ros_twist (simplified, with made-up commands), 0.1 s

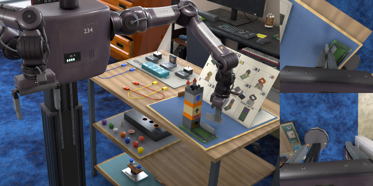R 366 -249 1211, 0 0 -100, 0 -100 0, 110. L 309 578 893, -5 -2 -100, 49 -87 -1, 7. Base. Camera 1440 -571 1861, -74 48 -48, 53 85 2

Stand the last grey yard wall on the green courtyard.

right_twist: {linear: {x: 0.002, y: 0.004, z: 0.000}, angular: {x: 0.00, y: 0.00, z: 0.00}}
right_gripper: {position: 0.110}
left_twist: {linear: {x: 0.000, y: -0.200, z: -0.066}, angular: {x: -0.02, y: 0.03, z: -0.90}}
left_gripper: {position: 0.007}
cmd_vel: {linear: {x: 0.000, y: 0.000}, angular: {z: 0.00}}
